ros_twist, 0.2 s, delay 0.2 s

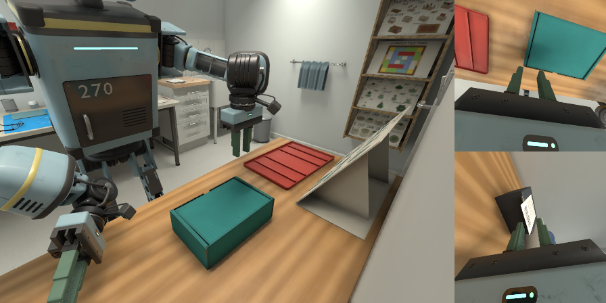R 545 -280 90, 85 -50 -19, 16 -9 98, 26. L 516 164 183, 0 1 -100, -2 -100 -1, 30. Base. Camera 854 -231 442, -63 63 -45, 71 71 1

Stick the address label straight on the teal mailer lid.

right_twist: {linear: {x: 0.051, y: -0.030, z: -0.014}, angular: {x: 0.00, y: 0.00, z: 0.00}}
right_gripper: {position: 0.026}
left_twist: {linear: {x: 0.000, y: 0.000, z: 0.000}, angular: {x: 0.00, y: 0.00, z: 0.00}}
left_gripper: {position: 0.030}
cmd_vel: {linear: {x: 0.000, y: 0.000}, angular: {z: 0.00}}
